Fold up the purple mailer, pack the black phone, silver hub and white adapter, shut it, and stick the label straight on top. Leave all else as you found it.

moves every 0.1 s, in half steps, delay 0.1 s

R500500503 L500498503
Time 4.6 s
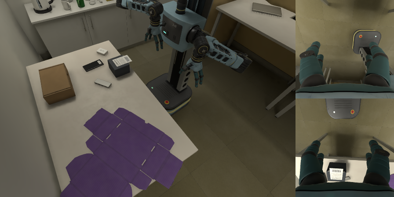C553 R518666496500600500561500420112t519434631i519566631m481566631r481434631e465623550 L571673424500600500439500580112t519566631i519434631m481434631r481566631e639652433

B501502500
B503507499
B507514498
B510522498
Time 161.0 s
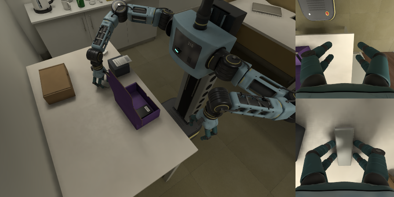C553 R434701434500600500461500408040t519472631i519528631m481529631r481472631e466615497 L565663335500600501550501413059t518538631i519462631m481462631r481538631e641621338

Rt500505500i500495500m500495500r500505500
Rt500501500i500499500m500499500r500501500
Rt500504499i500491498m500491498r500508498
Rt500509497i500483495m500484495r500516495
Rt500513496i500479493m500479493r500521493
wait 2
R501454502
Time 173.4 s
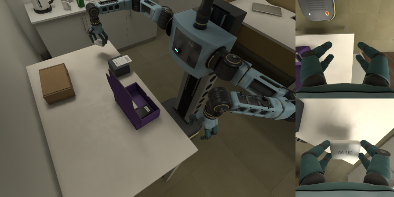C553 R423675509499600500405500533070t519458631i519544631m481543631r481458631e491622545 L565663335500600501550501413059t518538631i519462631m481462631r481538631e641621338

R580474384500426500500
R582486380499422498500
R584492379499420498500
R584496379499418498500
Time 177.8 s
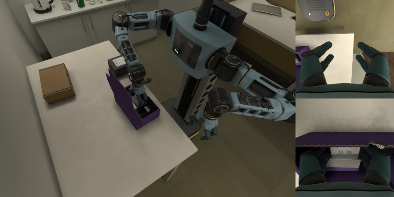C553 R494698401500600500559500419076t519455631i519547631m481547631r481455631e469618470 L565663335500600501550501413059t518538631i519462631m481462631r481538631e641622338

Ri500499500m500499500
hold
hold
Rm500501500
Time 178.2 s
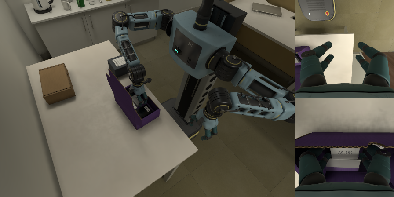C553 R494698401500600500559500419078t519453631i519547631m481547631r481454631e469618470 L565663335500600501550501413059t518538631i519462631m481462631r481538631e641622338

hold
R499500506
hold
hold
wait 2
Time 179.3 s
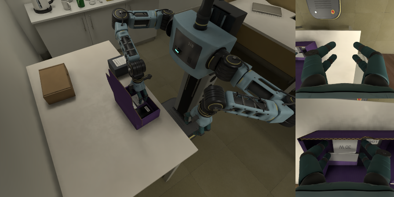C553 R494688401500600500559500419078t519453631i519547631m481547631r481454631e469614472 L556660339496600508553509416038t518527631i519473631m481472632r481527631e633621333

R455384557480506483500t500512500i500488500m500489500r500511500e487470618 L377456563529486518500t500496500i500504500m500505500r500496500
R436390578472510476500t500512500i500488500m500489500r500511500 L379456569529486518500t500492498i500511497m500512497r500489497
R426392588467510473500t500512500i500488500m500488500r500512500 L380458571526486518500t500484494i500523490m500523490r500477490
R424394592468510474500t500512500i500488500m500488500r500512500 L387460553525488516500t500497499i500505499m500505499r500495499
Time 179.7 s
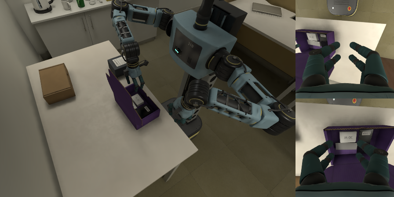C553 R487667409508599489555486418049t519468631i519534631m481535631r481466632e467608494 L534653351485596524558528423014t518516630i519485630m481485630r481515630e613620324

R425398590469510476500t500512500i500488500m500488500r500513500 L393464521523492517500t500506502i500493503m500492503r500507503e423496488
R432410572470510477500t500506500i500494500m500489500r500506500 L397470483520498517500t500509504i500487505e427494493
R435426544473508481500t500504500i500494500m500494500r500506500 L394474452515502516500r500508503
R426446501476506485500t500502499i500497499m500497499r500504499 L390482430512504516500
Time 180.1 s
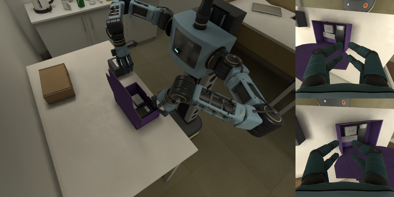C553 R477653421519594473549467419026t519480631i519522631m481523632r481478632e470610512 L519647355478591534558541430015t518516630i519486630m481485630r481514630e603620323

R411464462482504489500t500507498i500491497m500492497r500510497 L390488425510504513500
R394478432484502492500t500501500i500498500m500498500r500502500e479500433 L420494440507504510500
R394488422488502494500t500499501e478496414 L455498467
R421494442490502497500t500497501e485496434
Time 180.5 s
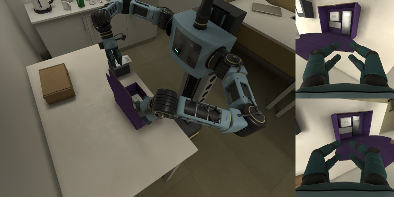C553 R463645418526589461543454423016t519485630i519516630m481517630r481484630e470612511 L501645344473587541553549431020t518518631i519482631m481482631r481518631e589620323

R457496467
L503498500
hold
hold
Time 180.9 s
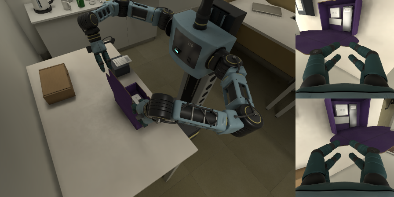C553 R453644410527587458542450424021t519482631i519518631m481518631r481482631e468611503 L499645343472586542552550431020t518518631i519482631m481482631r481518631e588620323

hold
hold
hold
hold
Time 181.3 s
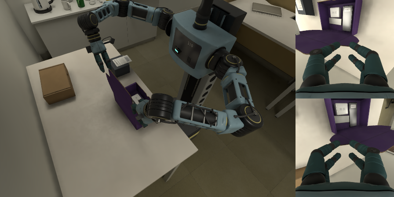C553 R453645410526587458542450424021t519482631i519518631m481518631r481482631e468611503 L499645343472587542552550431020t518518631i519482631m481482631r481518631e588620323

R515540486498498501500 L493538520498498501500
R524576472 L485574536497494502500
R525584471498506501500 L483582540497484502500
R518562481498520504500 L490562530498470504500
R512532496498540504500 L499534516500454503500e532500496
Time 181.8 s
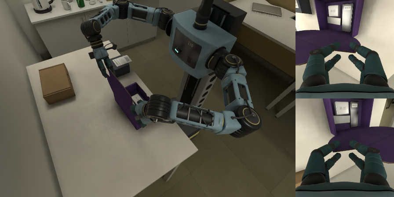C553 R455653406526587457543450425021t519482631i519518631m481518631r481482631e467614502 L497653346470587540554550432020t518518631i519482631m481482631r481518631e588623323

R508514507498556501500e509490538 L509516506498442501500e541494494
R506504511498564501500 L511504502500434500500
R503500510500568500500 L511502502500430500500
R507500510500570500500 L511500504500428500500
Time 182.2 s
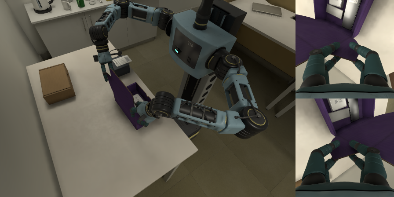C553 R456658406513587452522450416021t519482631i519518631m481518631r481482631e468614507 L497658348460587529571550450020t518518631i519482631m481482631r481518631e594623322

R514498509499572498500 L513500510500428500500
R522498509499572498500 L514498519500428500500
R526498508499572498500 L517498522500428500500r500501500
R528498504500572500500e502470486 L514498525500428500500
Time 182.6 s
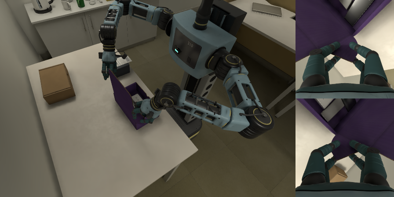C553 R457658407494587451489450414021t519482631i519518631m481518631r481482631e469611511 L498658348452587511585549481020t518518631i519482631m481482631r481517631e598622322

R527498502500572500500 L511498524501428502500
R527498499500574500500 L508498524501426502500
R526498498500574500500r500499500 L505498524501426502500i500500501r500502500e444486505
R524498495500574500500r500499499 L504498525500426500500e430484508
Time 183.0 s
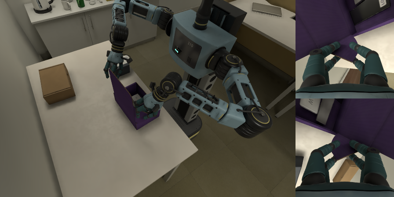C553 R461658408473587458453450427020t519482631i519518631m481518631r481482631e469606506 L500658352452587489585550519020t518518631i519482631m481482631r481517631e593621322

R524498492498568497500 L501498524503432500500e430486510
R526498488488546481500r500498500 L496498528519452506500e462496506
R528498484477522467500r500498500 L493500533538478511500r500502501
R532500473466500455500 L486500541553498517500
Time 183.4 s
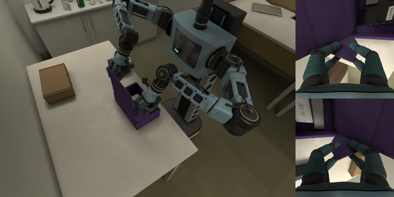C553 R464658407463587468432451446020t519482631i519518631m481518631r481482630e469603499 L500658355457587476574549545020t518518631i519482632m481482631r481518631e585619323

R538504461459490453500 L477504550558510521500r500502501
R548512444455486454500 L463512563559514525500i500500499
R552518433456486458500r500499501 L453518571555514529500
R543516445465488471500r500500501 L460516560540512523500r500499500
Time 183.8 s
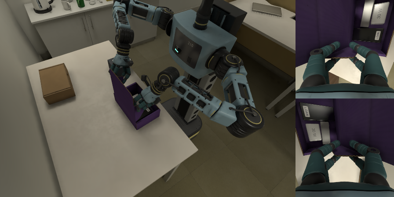C553 R470658401485586451421459454020t519482631i519518631m481519631r481481630e468609504 L497658363449586502570541558020t518518631i519482632m481482631r481519631e590623323

R521510472480494483500e498516504 L480510530522506513500
R490498520r500501500 L515498486m500495502
R465490559i500497499m500505502 L544490449i500504499m500493502
R448480584i500497499m500505501 L563480425m500493502
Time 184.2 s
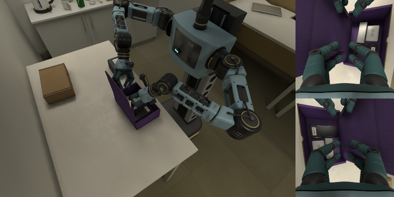C553 R475660396498578438418463456022t519482631i519519631m481515630r481481631e468614508 L493660369441579519569537562022t518518631i519479631m481486630r481519632e595627322

R444472592501498502500m500505501 L568472418499502498500i500504500m500493502
R451462585510494507500i500499500m500504501 L563460425491506494500
R458450574518488514500m500501500 L556450435480512487500i500500501m500499500e542474503
R470438563526484518500i500501500m500499500e509484518 L549436448474516482500i500499500m500502499e511470502
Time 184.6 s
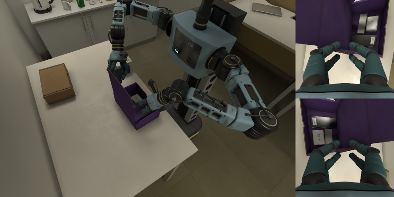C553 R467656408498579438419463455019t519482631i519517631m481520631r481481631e472615518 L502656358442579519570537561019t518518631i519483631m481479632r481518631e606625323

R477430553527484519500e506464498 L541432461473516481500
R487446535522488516500 L527446477478512484500i500499500
hold
L508486497m500501500
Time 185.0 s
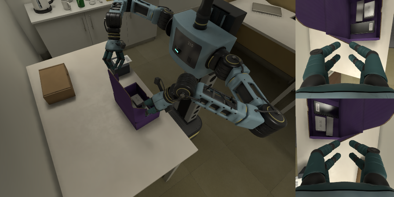C553 R462646417494586449427462443020t519482631i519518631m481519631r481482631e473610520 L509646350451586512578538549019t518518631i519482631m481481631r481518631e607620323

hold
hold
hold
R498460487514508499500t500501500i500499500m500498500r500501500
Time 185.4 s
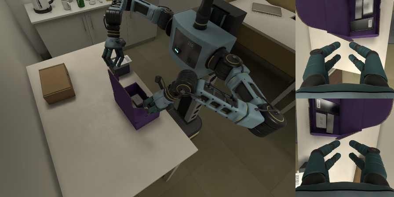C553 R462645417494587451428462442020t519482631i519518631m481519631r481482631e473610520 L510645350452587511579538548020t518518631i519482631m481482631r481518631e606620323

R495422471529516498500
R499400448542524499500
R508404431546524501500
R519420413541520501500
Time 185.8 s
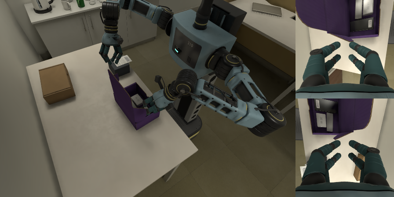C553 R461633411491594468422473443019t519483631i519517631m481517631r481482631e471599503 L510645350452587511579538548020t518518631i519482631m481482631r481518631e606620323

R530438400534512502500e527432334 L503498500
R538456388527506502500e542446333
R545472383524502502500
R548494388517500502500
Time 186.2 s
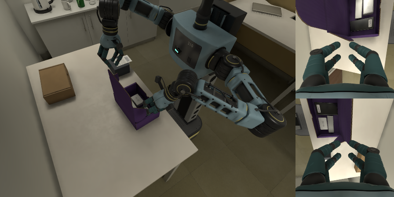C553 R465625397490598485419483444019t519483631i519517631m481517631r481483631e474591483 L510645349452587511579538548020t518518631i519482631m481482631r481518631e606620323

R547516399512500503500
R535540431
R519554463t500505500i500496500m500494500r500505500
R507546490
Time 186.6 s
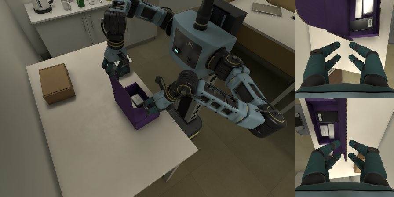C553 R472627381489599493419487443018t519483631i519517631m481517631r481483631e482590461 L510645349452587511579538548020t518518631i519482631m481482631r481518631e606620323

R500528500t500505500i500496500m500494500r500505500
Rt500505500i500496500m500494500r500505500
Rt500505500i500496500m500494499r500505500
Rt500505500i500496500m500494499r500505500
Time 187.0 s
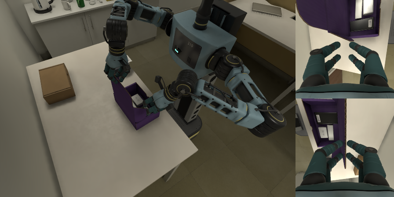C553 R472632381488599492419486443007t519490631i519512631m481510632r481489631e481592460 L510645350452587511579538548020t518518631i519482631m481482631r481518631e606620323

Rt500505500i500496500m500498500r500505500
Rt500500499i500496500m500499500r500505500
Rt500499499i500498500r500500499
Rt500509496i500489495m500486493r500511494
Rt500517492i500478488m500475486r500523487
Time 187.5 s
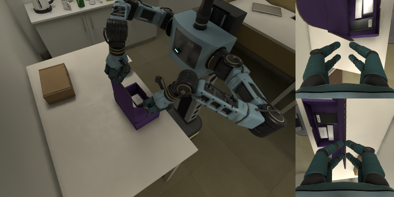C553 R472632380488599492419486443001t519491631i519509631m481509632r481492631e481592460 L510645349452587511579538548020t518518631i519482631m481482631r481518631e606620323

Rt500522488i500471481m500469479r500531480
Rr500529481
Rm500469479
Rt500519489
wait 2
R510498510490500513500e494486525
